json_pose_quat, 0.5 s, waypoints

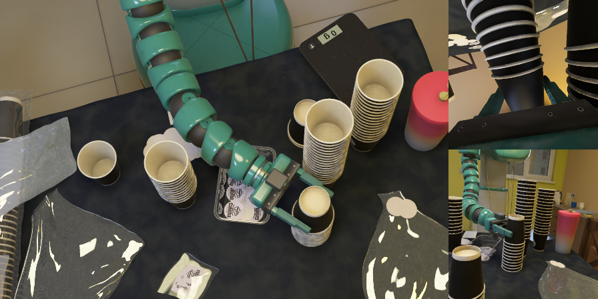R 847 135 154, 70 71 -9, -71 70 0, 74. Camera 1209 -1 1596, -34 -1 -94, 18 98 -8
{"arm": {"position": [0.847, 0.135, 0.154], "rotation": [0.622, -0.283, 0.681, 0.262], "gripper": 0.074}}

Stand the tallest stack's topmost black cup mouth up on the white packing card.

{"arm": {"position": [0.847, 0.136, 0.167], "rotation": [0.622, -0.284, 0.681, 0.262], "gripper": 0.072}}
